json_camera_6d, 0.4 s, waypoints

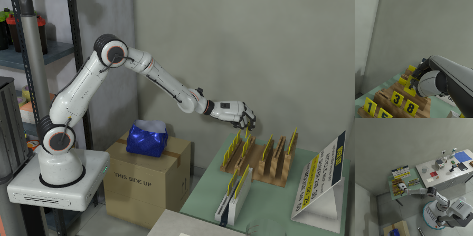R 296 35 1666, 51 63 59, 86 -31 -41, 0, tips 28 81 167, 30 101 179, 6 89 181, -14 54 83, -30 54 77. Base. Camera 1849, 1 -88 -48
{"arm": {"position": [0.296, 0.035, 1.666], "rotation": [0.079, -0.712, 0.697, 0.858, -0.308, -0.412], "gripper": 0.000, "thumb": [0.028, 0.081, 0.167], "index": [0.030, 0.101, 0.179], "middle": [0.006, 0.089, 0.181], "ring": [-0.014, 0.054, 0.083], "little": [-0.030, 0.054, 0.077]}, "base": [0.000, 0.000, 0.000]}

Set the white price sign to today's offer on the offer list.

{"arm": {"position": [0.235, 0.106, 1.547], "rotation": [0.081, -0.700, 0.709, 0.850, -0.323, -0.416], "gripper": 0.000, "thumb": [0.028, 0.086, 0.165], "index": [0.030, 0.094, 0.178], "middle": [0.006, 0.083, 0.179], "ring": [-0.014, 0.053, 0.084], "little": [-0.030, 0.054, 0.078]}, "base": [0.000, 0.000, 0.000]}
